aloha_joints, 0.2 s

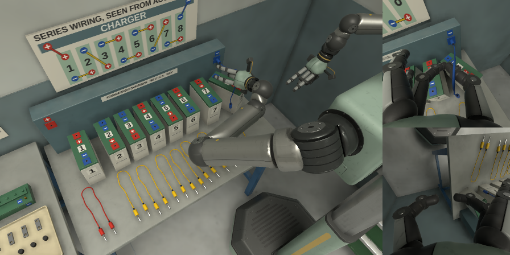R joints 84 67 -92 123 -69 4 56, 426 -231 985, 1 32 -95, 0 95 32, 26, tips 0 -23 129, 23 103 129, 0 21 131, -23 103 129. L joints 47 36 -83 120 39 -71 113, 607 52 1046, 89 -13 -44, -28 -92 -28, 0, tips 0 6 145, 23 -77 145, 0 -5 148, -23 -77 145. Torso joints 814. Base. Camera -62 697 1918, 48 -31 -82, -52 -86 2
[0.824, 0.627, -1.452, 2.094, 0.679, -1.234, 1.978, 0.00, 0.000, 0.006, 0.145, 0.023, -0.077, 0.145, 0.000, -0.005, 0.148, -0.023, -0.077, 0.145, 1.470, 1.168, -1.612, 2.149, -1.201, 0.067, 0.975, 0.21, 0.000, -0.023, 0.129, 0.023, 0.103, 0.129, 0.000, 0.021, 0.131, -0.023, 0.103, 0.129, 0.814, 0.000, 0.000, 0.000]

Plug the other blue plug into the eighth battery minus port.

[0.824, 0.628, -1.453, 2.096, 0.680, -1.234, 1.978, 0.00, 0.000, -0.017, 0.132, 0.023, -0.078, 0.145, 0.000, 0.032, 0.122, -0.023, -0.078, 0.144, 1.470, 1.169, -1.612, 2.150, -1.201, 0.067, 0.975, 0.20, 0.000, -0.023, 0.129, 0.023, 0.102, 0.129, 0.000, 0.020, 0.130, -0.023, 0.103, 0.129, 0.814, 0.000, 0.000, 0.000]
